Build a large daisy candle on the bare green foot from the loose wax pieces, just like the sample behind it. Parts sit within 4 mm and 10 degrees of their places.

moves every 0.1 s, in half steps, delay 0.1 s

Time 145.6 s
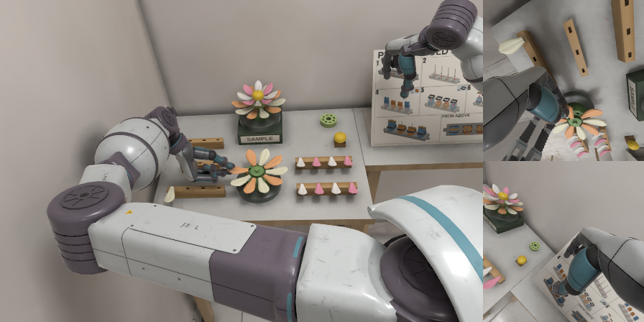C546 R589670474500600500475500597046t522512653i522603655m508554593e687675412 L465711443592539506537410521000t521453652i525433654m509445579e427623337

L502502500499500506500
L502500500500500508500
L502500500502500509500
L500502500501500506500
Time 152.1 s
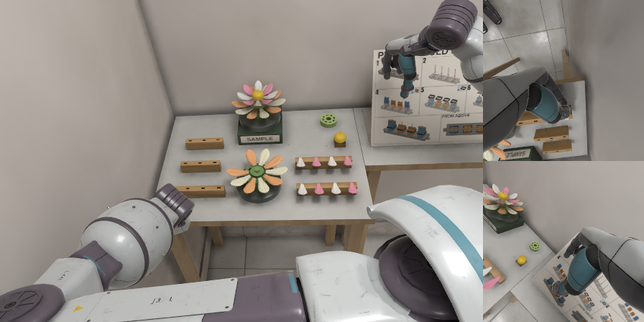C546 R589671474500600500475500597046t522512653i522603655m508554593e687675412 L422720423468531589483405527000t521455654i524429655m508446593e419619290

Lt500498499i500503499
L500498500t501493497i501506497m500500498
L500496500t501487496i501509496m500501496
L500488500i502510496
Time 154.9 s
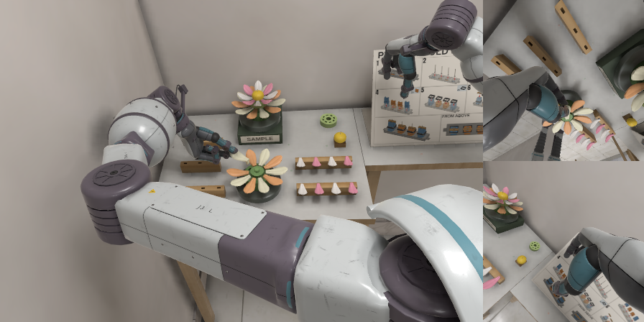C546 R589671474500600500475501597046t522512653i522603655m508554593e687675412 L469706454592535481535406498000t521452653i525432655m509445579e435628353

L502508500
L500504500
hold
hold
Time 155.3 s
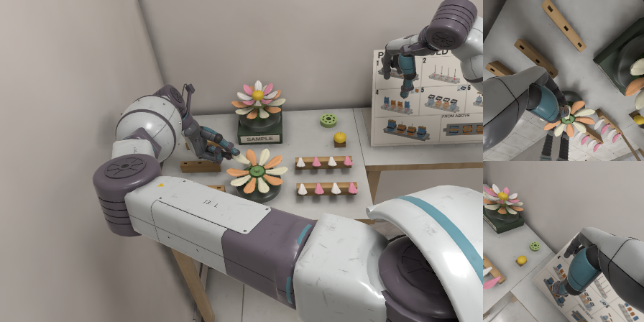C546 R589670474500600500475500597046t522512653i522603655m508554593e687675412 L469708455590536475536407495000t521452653i525432655m509445579e437629357

hold
hold
hold
L500506500498500500500
L500512502499502498500
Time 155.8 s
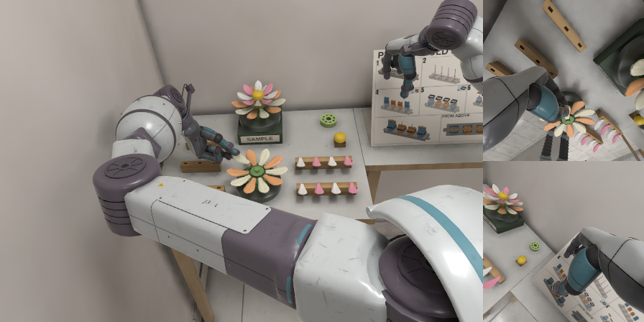C546 R589670474500600500475500597046t522512653i522603655m508554593e687675412 L469708455590536475536407496000t521452653i525432655m509445579e438629357

L501514502499502498500t503490497
L501512502
L500508500498500500500
L500506500
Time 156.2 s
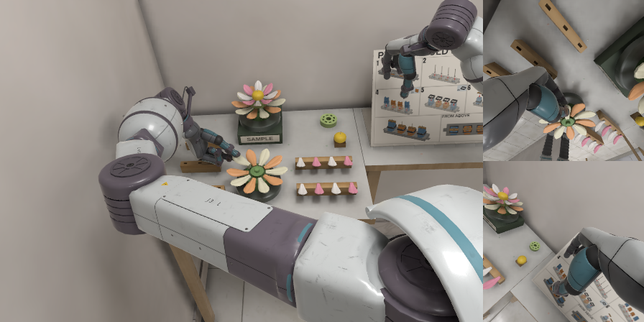C546 R589671474500600500475500597046t522512653i522603655m508554593e687675412 L469711455590534474535406496000t522452653i525432655m509445579e439631358

L502504499
hold
L500502498501500502500
L500502498503500505500
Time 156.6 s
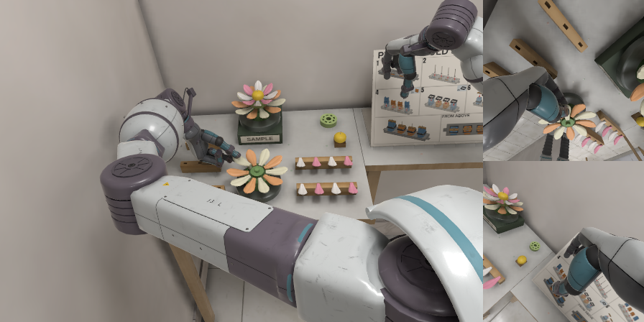C546 R589671474500600500475500597046t522512653i522603655m508554593e687675412 L470711455590535474535406496000t522452653i525432655m509445579e439631358

L502502499504500507500
L502502500506500508500
hold
hold
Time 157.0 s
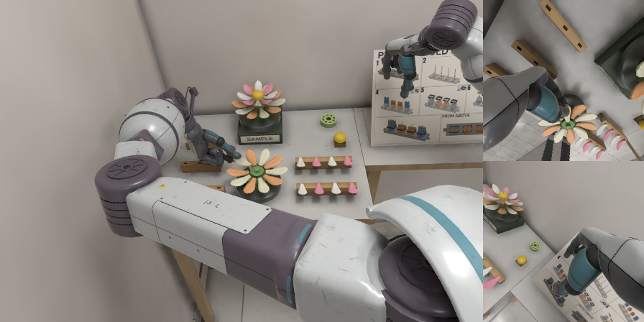C546 R589670474500600500475500597046t522512653i522603655m508554593e687675412 L470712455588539475539408493000t522452653i525432655m509445579e438630357

hold
L500500500
hold
hold
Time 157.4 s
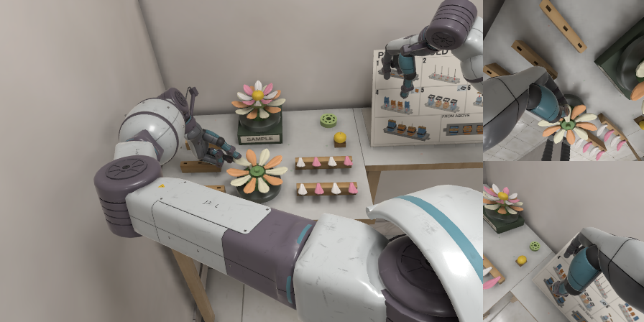C546 R589671474500600500475500597046t522512653i522603655m508554593e687675412 L470712455588539475539408493000t522452653i525432655m509445579e438630356

L500496500
L500492500
L500488500
L500488500
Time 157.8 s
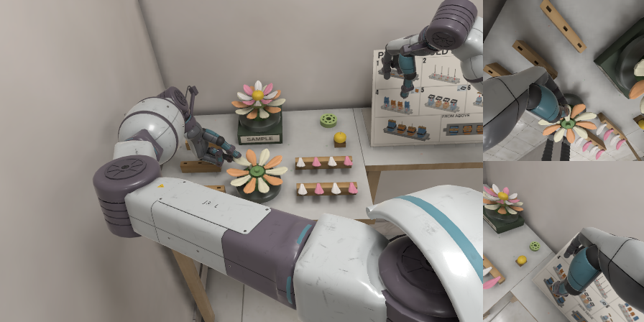C546 R589671474500600500475500597046t522512653i522603655m508554593e687675412 L470711455588539475539408493000t522452653i525432655m509445579e437630356

hold
hold
hold
hold
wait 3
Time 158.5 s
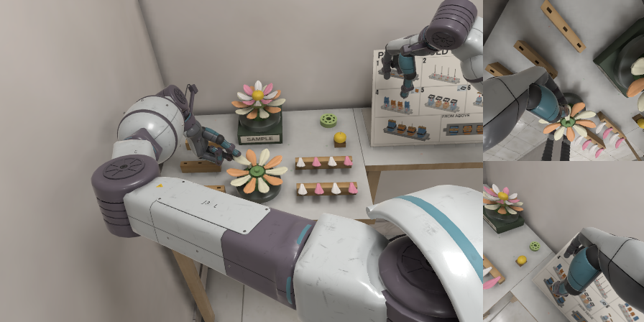C546 R589671474500600500475500597046t522512653i522603655m508554593e687675412 L470710455588539475539408493000t522452653i525432655m509445579e437629356

L498502500502502499500
L496504501503504497500
L496506501503502497500
L500506502
L500504500
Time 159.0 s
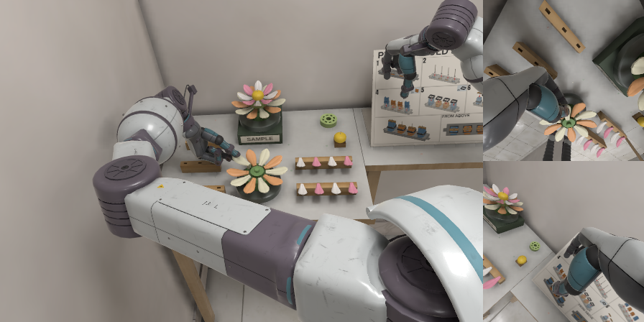C546 R589671474500600500475500597046t522512653i522603655m508554593e687675412 L469710455589538474537408491000t522452653i525432655m509445579e437630356

L500504498
hold
L500502498
L502502500501500502500
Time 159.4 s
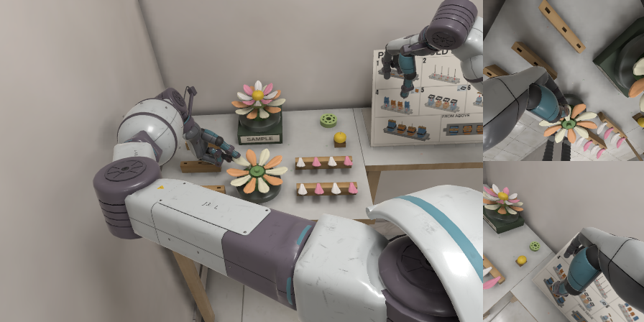C546 R589670474500600500475500597046t522512653i522603655m508554593e687675412 L469711455589538474537408491000t522452653i525432655m509445579e437630356

L502502499503500505500
L502502499505500505500
L500502500507500506500
L500500500505500505500
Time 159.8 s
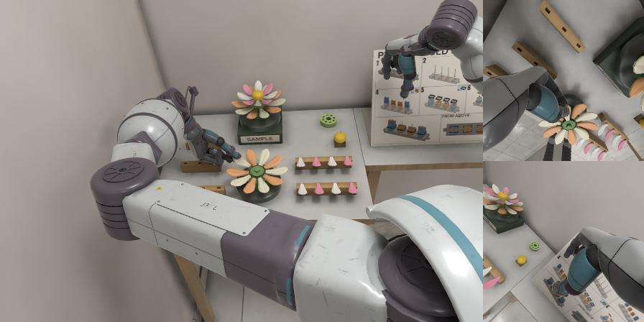C546 R589671474500600500475500597046t522512653i522603655m508554593e687675412 L470712455588541475540409489000t522452653i525432655m509445579e436630355

L500500500501500502500
hold
hold
hold
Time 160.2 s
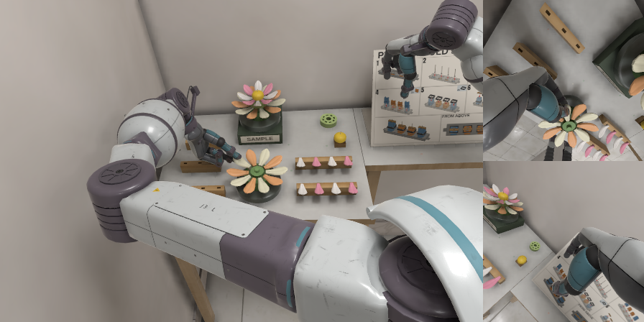C546 R589670474500600500475500597046t522512653i522603655m508554593e687675412 L470712455587543476541410487000t522452653i525432655m509445579e436629354

hold
L500500500501500502500
L500504500505500505500
L500506500506500508500
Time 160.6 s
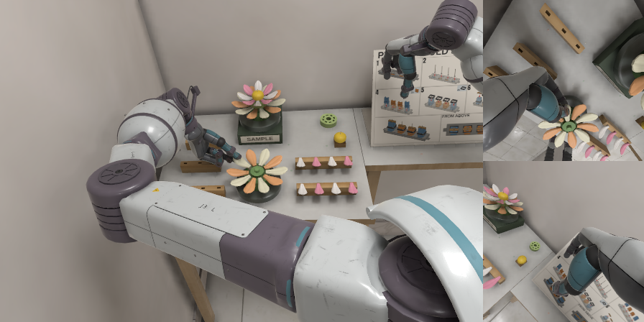C546 R589670474500600500475500597046t522512653i522603655m508554593e687675412 L470712455586545476543411486000t522452653i525432655m509445579e436629353

L498506500506500510500
L500504500506500510500
L500504500507500506500t502493498i501508497
Lt500498499i500503499
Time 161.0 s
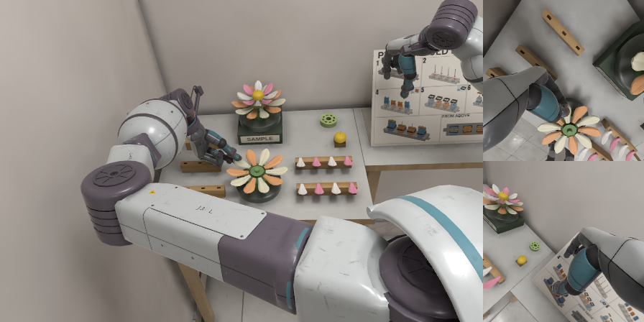C546 R589670474500600500475500597046t522512653i522603655m508554593e687675412 L470713455583551479548414481000t522453653i525432655m509445579e434628351

Lt500501500i500499500
L500504500500500502500
L500502500i500499500
Lt500500499i500499500
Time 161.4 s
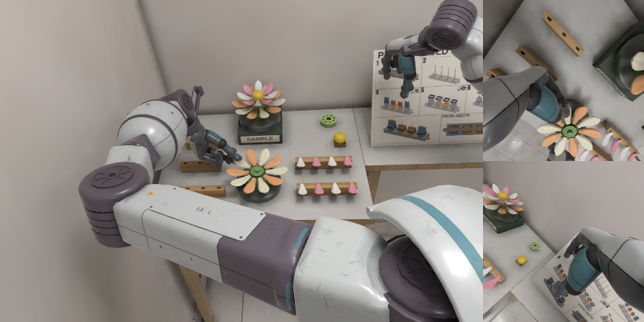C546 R589671474500600500475500597046t522512653i522603655m508554593e687675412 L470713455583552479549415481000t522455653i525431655m509445579e434628351

Lt500502500i500497500
Lt500505500i499494500m500501504
Lt500506500i499494500m500501508
Lt499505500m500502509
